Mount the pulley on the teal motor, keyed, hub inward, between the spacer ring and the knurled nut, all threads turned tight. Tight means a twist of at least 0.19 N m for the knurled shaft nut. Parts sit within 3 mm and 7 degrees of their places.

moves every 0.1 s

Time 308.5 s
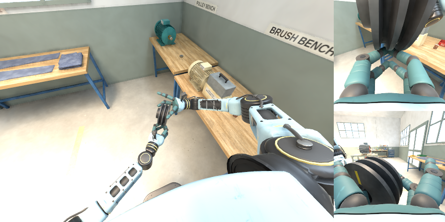C552 R494614349405479475475499597112t519406614i519580625m481516630r481473630e585578312 L497644335534514593594499466000t518502629i519493630m481495630r481505630e436617220 E478552

B559498498
B560498498
B560498497
B561498497
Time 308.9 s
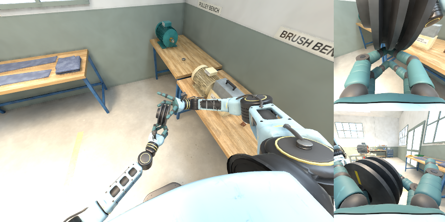C552 R494614349405479475475500597112t519406614i519580625m481516630r481473630e585578311 L497644335534514593594499466000t518502629i519493630m481495630r481505630e437617219 E478552

B562498498
B563498498
B563497498
B564497497
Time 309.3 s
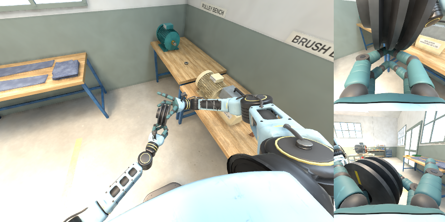C552 R494614349405479475475499597112t519406614i519580625m481516630r481473630e585578311 L497644335534514593594499466000t518502629i519493630m481495630r481505630e436617219 E478552

B564498498
B565498497
B564497498
B564497498
